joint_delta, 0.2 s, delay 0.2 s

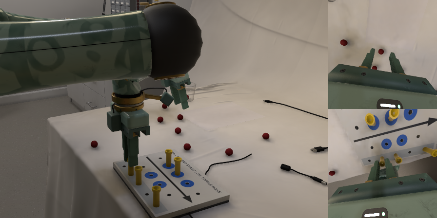R joints 111 12 -109 106 -114 85 -120, 438 -6 802, 1 0 -100, 14 -99 0, 17. L joints 92 40 -82 68 98 -88 62, 687 322 802, 26 4 -96, 13 -99 0, 42. Torso joints 200. Base. Camera 281 -691 1168, 31 89 -34, 95 -32 0

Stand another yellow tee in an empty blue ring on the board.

R527513516499526515473494 L500499500499500500499500 B500500500
